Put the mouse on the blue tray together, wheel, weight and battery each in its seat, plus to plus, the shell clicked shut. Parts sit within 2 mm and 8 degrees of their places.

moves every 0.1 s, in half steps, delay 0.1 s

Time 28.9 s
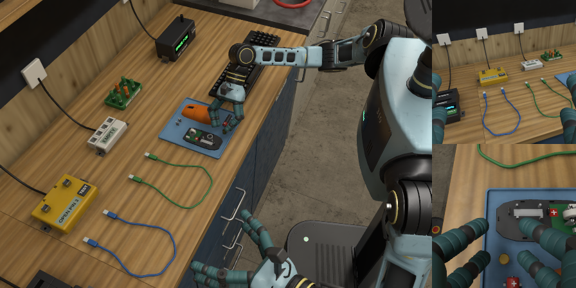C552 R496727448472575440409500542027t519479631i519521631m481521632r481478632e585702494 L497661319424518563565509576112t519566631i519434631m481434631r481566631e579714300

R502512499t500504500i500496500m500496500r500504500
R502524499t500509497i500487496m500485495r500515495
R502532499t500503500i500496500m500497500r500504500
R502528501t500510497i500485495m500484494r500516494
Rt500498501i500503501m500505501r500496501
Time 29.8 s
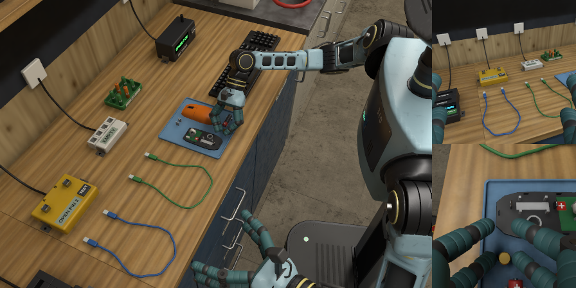C552 R496733448472575440409500542015t519483631i519515630m481516631r481484630e586703493 L497661319424518563565509576112t519566631i519434631m481434631r481566631e579714300

Rt500506500i500495500m500493500r500507500
Ri500494500m500493500r500507500
hold
Rm500497500r500503500
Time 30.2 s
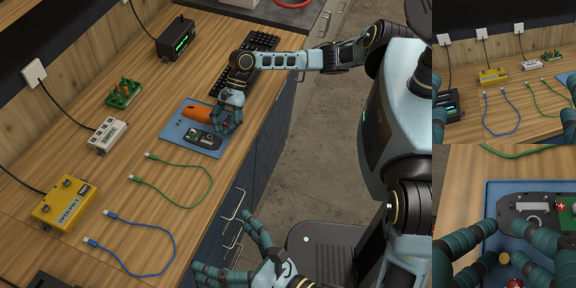C552 R496732448472575440409500542008t519488631i519513631m481514631r481487631e586703493 L497661319424518563565509576112t519566631i519434631m481434631r481566631e579714300

Rm500495499r500505499
Rm500493498r500507498
Rm500491497r500509497
Rm500489496r500510496
Rm500488495r500511496
Rm500487495r500513495
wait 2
R502490501
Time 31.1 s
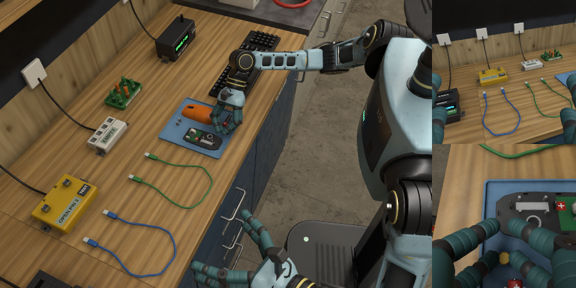C552 R496732448472575440409500542006t519489631i519511631m481512632r481488632e586703493 L497661319424518563565509576112t519566631i519434631m481434631r481566631e579714300

R501478498
R489456495
R476442489
R449454476
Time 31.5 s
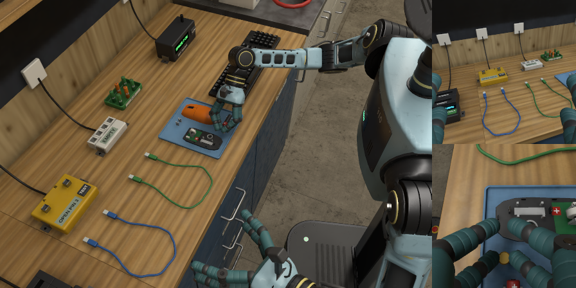C552 R495728447472575440409500542006t519489631i519511631m481512632r481488632e585702494 L497661319424518563565509576112t519566631i519434631m481434631r481566631e579714300

R432482469
R442512472
R467526484
R491522495
